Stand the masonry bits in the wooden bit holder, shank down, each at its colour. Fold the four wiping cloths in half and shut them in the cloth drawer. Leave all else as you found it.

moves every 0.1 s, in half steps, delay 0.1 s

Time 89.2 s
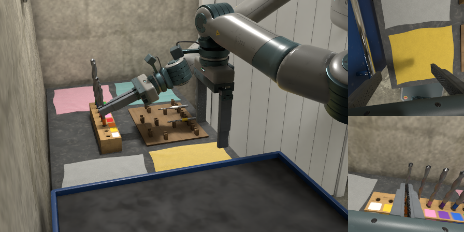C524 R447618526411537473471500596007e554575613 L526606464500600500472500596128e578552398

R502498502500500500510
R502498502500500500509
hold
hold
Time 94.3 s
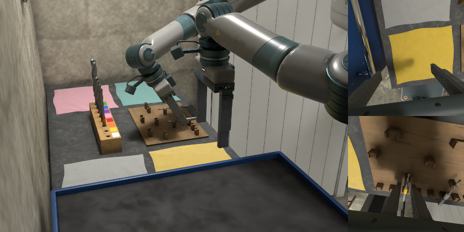C524 R512636545548586514471500596011e539554593 L526606464500600500472500596128e578552398

hold
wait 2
R502484502
R500466500500500502500
R495438497498500508500
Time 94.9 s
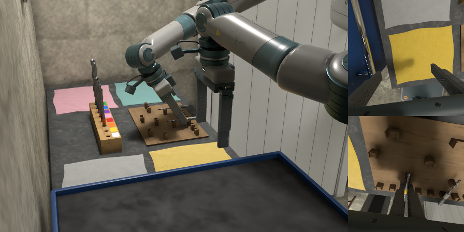C524 R512635545548586514471500596009e539554593 L526606464500600500472500596128e578552398

R485418493497500514500e483456533
R470410486493500523500
R458414479489500530500
R451430473488500536500
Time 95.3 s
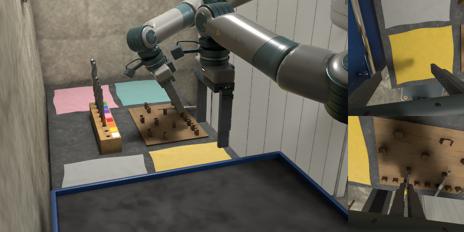C524 R508624544540591513471499596009e537549598 L526606464500600500472500596128e578552398

R449444473487500540500
R449456473487500542500
R451464473486500544500
R454468476486500544500
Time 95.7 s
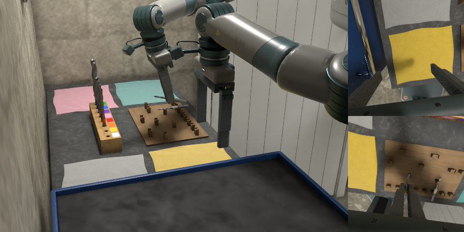C524 R500615539520598507471499596009e535543604 L526606464500600500472500596128e578552398

R454472476485500544500
R456474476485500544500
R458476477485500544500
R460478477486500544500e506498530
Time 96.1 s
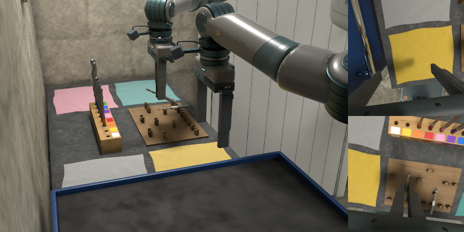C524 R493611535496600499471500596009e535541610 L526606464500600500472500596128e578552398

R462480478486500544500e506500528
R462480478486500544500
R462482478486500544500
R462484478486498544500
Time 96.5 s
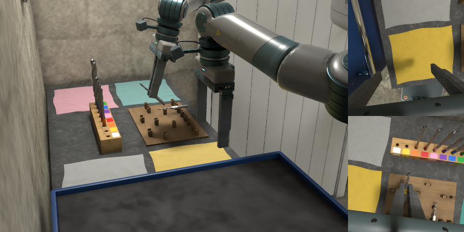C524 R486608531472596492471500596009e536541615 L526606464500600500472500596128e578551398

R459484479486498544500
R458486479486500544500
R456488478486500544500
R452490475486500546500
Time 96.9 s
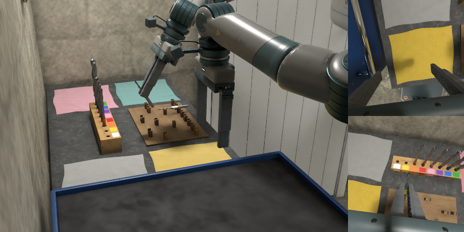C524 R478606527448584485471500596009e539546619 L526606464500600500472500596128e578551398

R446492474486500546500
R434496472486500546500e515542489
R422500471486498544500e514542483
R408510470487498542500e513544468
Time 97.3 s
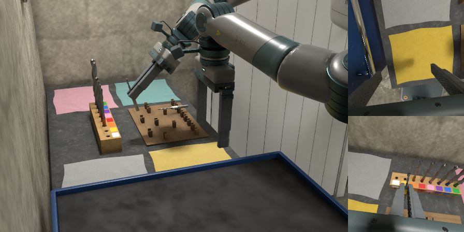C524 R470605523431570480472500596009e541551618 L526606464500600500472500596128e578551398

R402520471488498538500e514548456
R413534475489500530500e514548452
R434544482493500523500
R461544490
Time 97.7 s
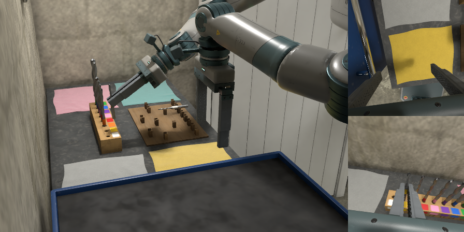C524 R455609518420554476471500596009e543557613 L526606464500600500472500596128e578551398

R482538496
R494522501
hold
hold
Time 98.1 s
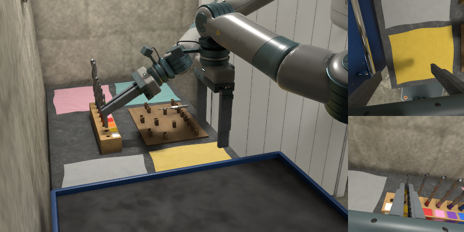C524 R451615517417550475471500596009e545563609 L526606464500600500472500596128e578551398

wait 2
R502500502
R500504502
R500508502
R500510502
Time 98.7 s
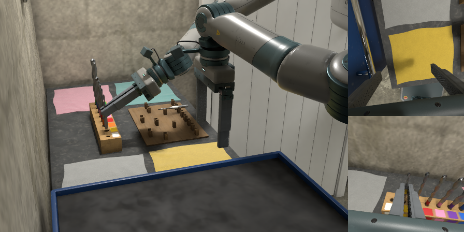C524 R451616517417550475471500596009e545563608 L526606464500600500472500596128e578551398

R502512502
R502512502
R503514503
R503514503
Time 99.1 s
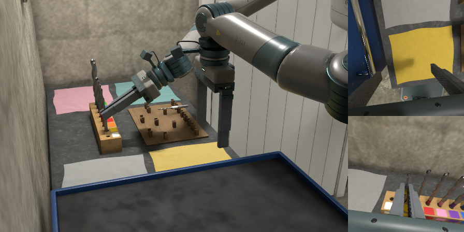C524 R451618517417551475471500596009e545564607 L526606464500600500472500596128e578551398

R503514503
R502514502
R502512502
R502512502
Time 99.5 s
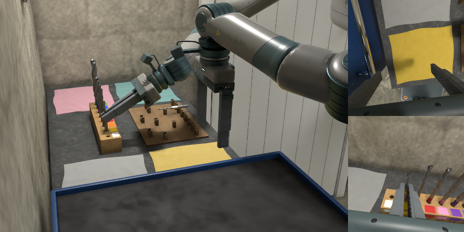C524 R451620517417550475471500596009e546566607 L526606464500600500472500596128e578551398

R502512502
R502512502e500504492
R502514502e502504492
R502514500e502504490
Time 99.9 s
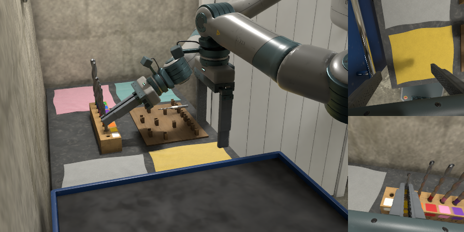C524 R451623517417551475471500596009e547567606 L526606464500600500472500596128e578551398

R502514500e503506488
R504514501e504506491
R504514501e504506491
R503514503e504508491
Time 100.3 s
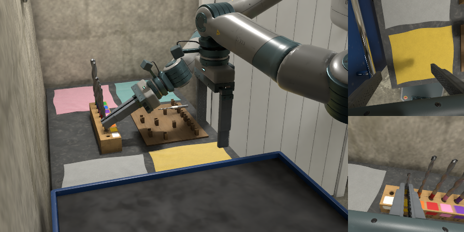C524 R451625517417550475471500596009e547568605 L526606464500600500472500596128e578551398

R502510502e502506492
R502498502e499500496
hold
hold
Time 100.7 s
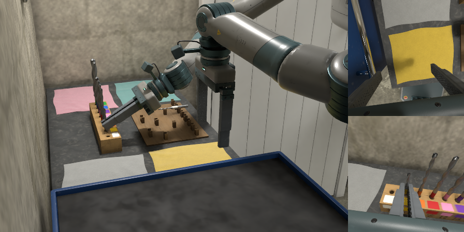C524 R451626517417550475471500596009e548568605 L526606464500600500472500596128e578552398

hold
hold
hold
R502498502500500500510
R502498502500500500509
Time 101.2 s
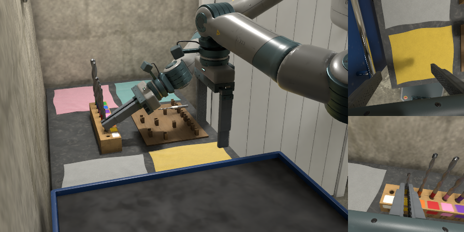C524 R451626517417550475471500596009e548568605 L526606464500600500472500596128e578551398

hold
hold
hold
hold
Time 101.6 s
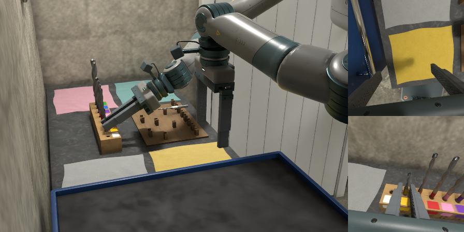C524 R451626517417550475471500596018e548568605 L526606464500600500472500596128e578551398

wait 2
R515492505
R529486510
R551476521501500494500
R567468531503500486503
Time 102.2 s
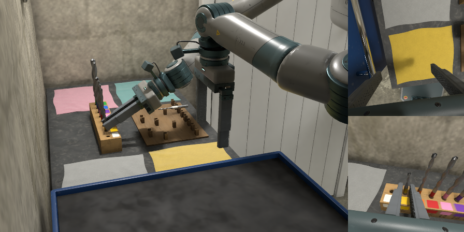C524 R452625518417551475471500596018e548568606 L526606463500600500472500596128e578551398

R575460541505502477500e487458561
R576458547509500467500
R570460548513500460500
R561464548514500456500
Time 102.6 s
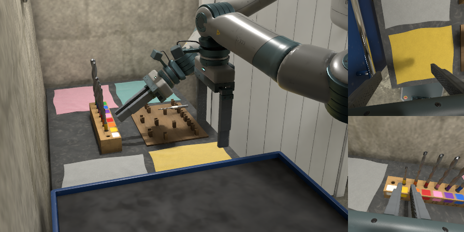C524 R463620523423559477472500596021e547564616 L526606464500600500472500596128e578551398

R553468548514500454500
R549472547514500452503
R546476551514500452500
R546478551514498452500e475436511
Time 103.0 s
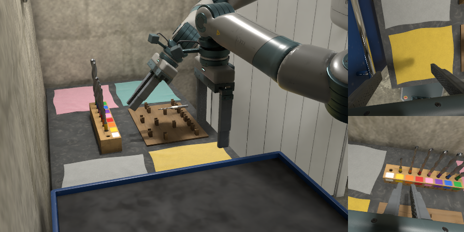C524 R471615531438577482472500596024e543553622 L526606464500600500472500596128e578551398

R544482552512500452500e478440508
R543484556512500452500
R543490558514500452500
R542492560514500452500
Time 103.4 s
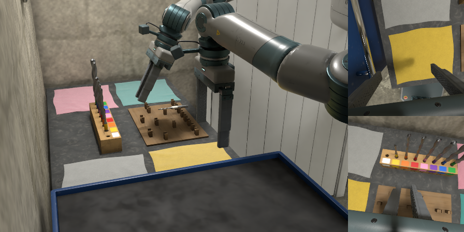C524 R478613539460591488472500596024e540544624 L526606464500600500472500596128e578551398

R542494560514500454500
R544496563514500454500
R544500564514500454500
R544502564514500454500
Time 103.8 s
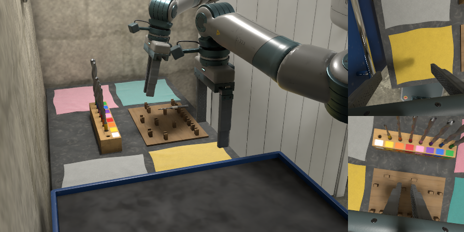C524 R484612548484599495472500596024e538539625 L526606464500600500472500596128e578551398

R544504564512500453500
R544504564512500453500
R544506564514500454500
R546508563514500454500
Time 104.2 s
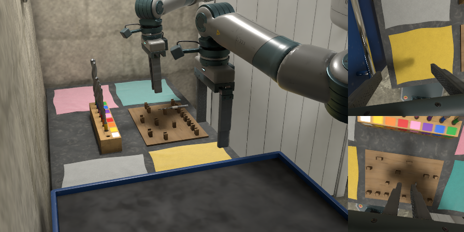C524 R491613558509600502472500596024e537538623 L526606464500600500472500596128e578551398

R549514559514500454500
R552524554514500456500
R550546541512500462500e497526454
R545568528511500470500
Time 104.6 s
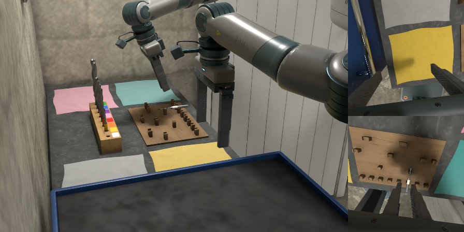C524 R498615567534594509472501596024e537539619 L526606464500600500472500596128e578551398

R535582516507498479500
R523582509
R513572505
R507560504502500498500
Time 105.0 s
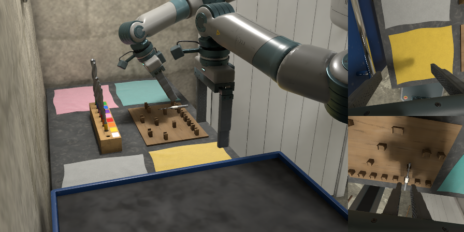C524 R504627571547587513471501596024e537545612 L526606464500600500472500596128e578551398

R506544501
R503530503
R502516502
hold
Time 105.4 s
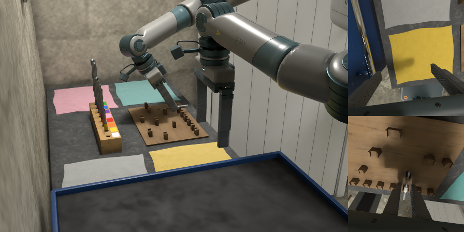C524 R504635571548587514471500596024e538550608 L526606464500600500472500596128e578551398

hold
hold
hold
R504498501500500500476
hold
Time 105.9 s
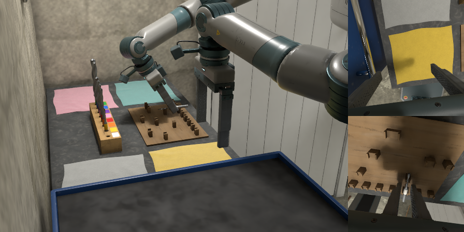C524 R504637571548587514471500596024e538550608 L526606464500600500472500596128e578551398

hold
hold
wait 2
R502482500498500502500
R500466498
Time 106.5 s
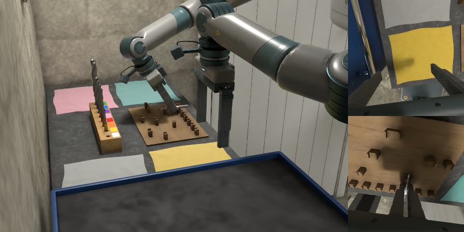C524 R504637571548587514471500596009e538550608 L526606464500600500472500596128e578551398

R496438491497500505500
R490420479496500511500e488456526
R478410460493500521500
R469414442491500531500
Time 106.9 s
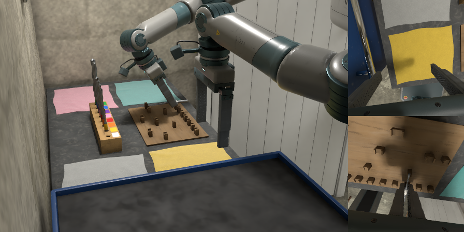C524 R503629570545588513471500596009e538547612 L526606464500600500472500596128e578551398

R464428431488500536500
R462444427487500540500
R462456427485502542500
R464464429485502544500
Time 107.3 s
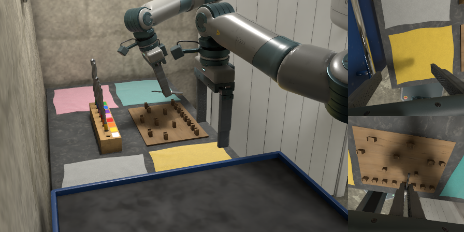C524 R498618560529595509471500596009e536540616 L526606464500600500472500596128e578551398

R463468433486500544500
R465470433486500544500e500488510
R467472434486500544500e499490506
R469474436485500544500
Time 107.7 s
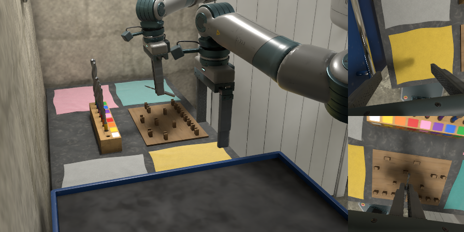C524 R492613549505600502471500596009e536538618 L526606464500600500472500596128e578551398

R471478436485500544500
R472478439485500544500
R474480439486500546500
R474480439486500546500
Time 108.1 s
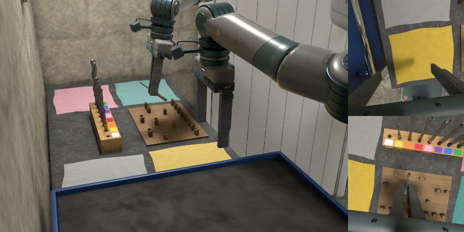C524 R486609537478597493472500596009e536538619 L526606464500600500472500596128e578551398

R472482441486500544500
R472484441486500544500
R467486442486500544500
R465488442486500546500e507532479
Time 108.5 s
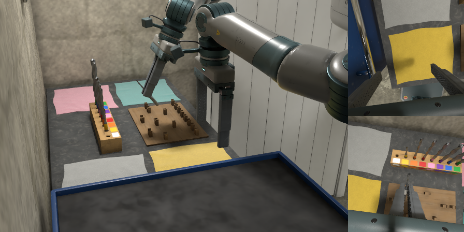C524 R482607529458590488472500596009e537540618 L526606464500600500472500596128e578551398

R459488444486500546500
R454490445486500546500
R442494447486498544500
R427498448486498544500
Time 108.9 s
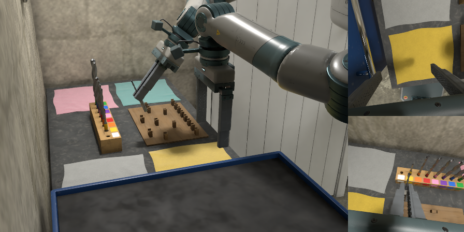C524 R475605520438576482472500596009e538546614 L526606464500600500472500596128e578551398

R411510457487500542500e512548455
R404520463488500538500e513548450
R414534473489500530500e514546452
R434544482493500523500e517544457
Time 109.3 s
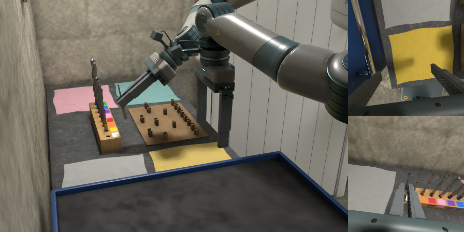C524 R462606512423559477472500596009e540553608 L526606464500600500472500596128e578551398

R461544492
R482536498498500508500
R493522503
hold
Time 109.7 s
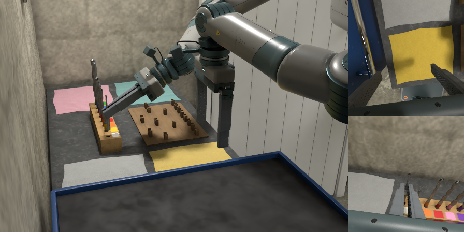C524 R454613509417550475471500596009e542559602 L526606464500600500472500596128e578551398

hold
hold
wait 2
R502502500
R502508500
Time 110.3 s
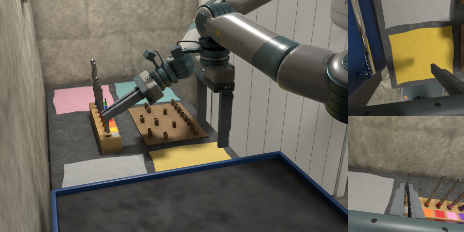C524 R453615509417550475471500596009e542560602 L526606464500600500472500596128e578551398

R502512500
R502512500
R502512502
R502512502
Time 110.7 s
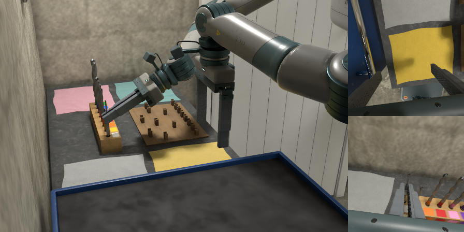C524 R453617509417550475471500596009e543561601 L526606464500600500472500596128e578551398

R502512502
R502512502
R502514502
R502514502
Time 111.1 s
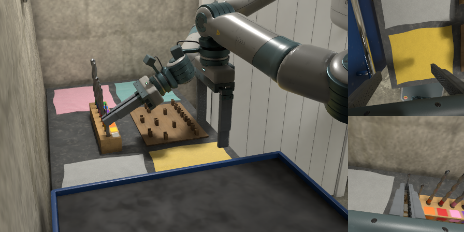C524 R453619509417550475471500596009e544562600 L526606464500600500472500596128e578551398

R502514502
R504514501
R504512501
R502512500
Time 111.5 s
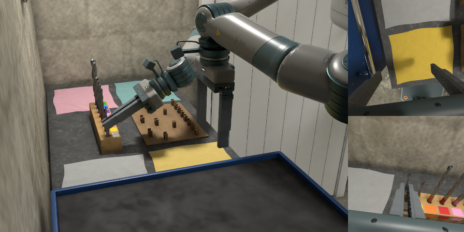C524 R453622509417550475471500596009e545564599 L526606464500600500472500596128e578551398

R502512502
R502514502
R503514503
R504514501
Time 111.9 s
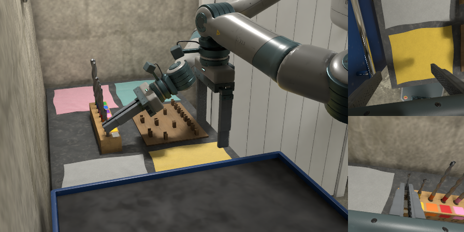C524 R453624509417550475471500596009e545565599 L526606464500600500472500596128e578551398

R504512501e500502490
R502512500
R502510500
R502510502
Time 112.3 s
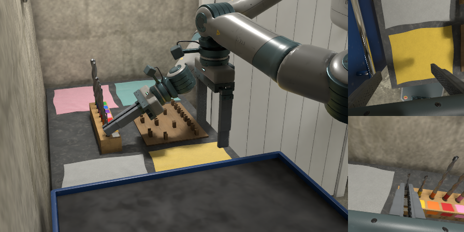C524 R453626509417550475471500596009e546566598 L526606464500600500472500596128e578551398

R502498502
hold
hold
hold
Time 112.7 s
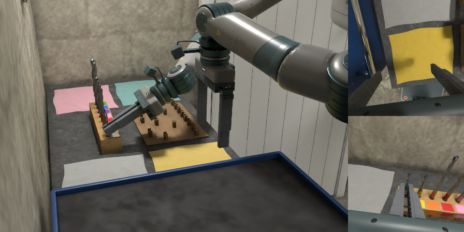C524 R453626509417550475471500596009e546566598 L526606464500600500472500596128e578551398

hold
hold
R502498502500500500511
hold
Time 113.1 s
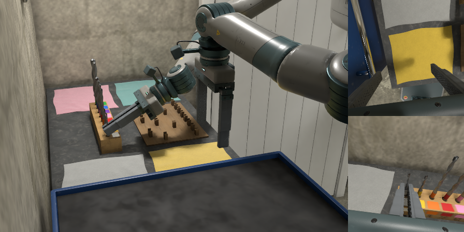C524 R453626509417550475471500596009e546566598 L526606464500600500472500596128e578551398

hold
hold
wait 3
R515494505
R530488511
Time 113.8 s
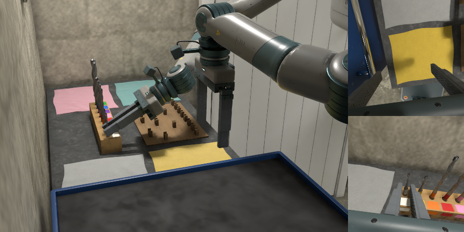C524 R453626509417550475471500596020e546566598 L526606464500600500472500596128e578551398

R554482518502498500500
R572476526506496501503
R587472535512492501500e505494564
R596472539516490501503e502488566
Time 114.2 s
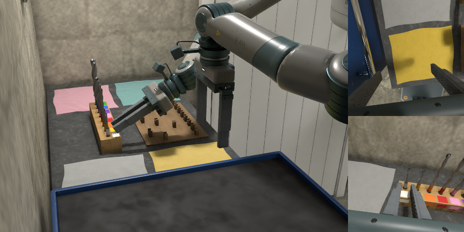C524 R461624511417550475470498595023e547567603 L526606464500600500472500596128e578551398

R601472542520488502500e500480566
R603476544524486503503
R603476546528484502500
R600478548530482502500
